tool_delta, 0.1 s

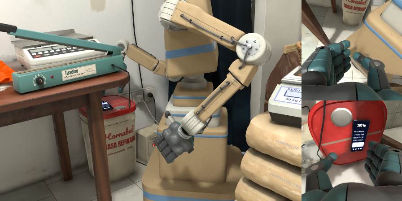R -264 572 1906, -33 94 9, -85 -26 -45, 98, tips 0 -63 181, 43 60 184, 14 60 184, -14 60 184, -43 60 184. L 47 676 1296, -32 72 62, 80 -14 58, 7, tips 0 18 180, 43 -15 183, 14 -15 183, -14 -15 183, -43 -15 183. Camera 1120, -2 33 94, 100 5 0

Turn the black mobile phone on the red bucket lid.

R501502503501501500501t500499500i500500500m500500500r500500500l500500500 L500500500500500500501t500500500i500500500m500500500r500500500l500500500
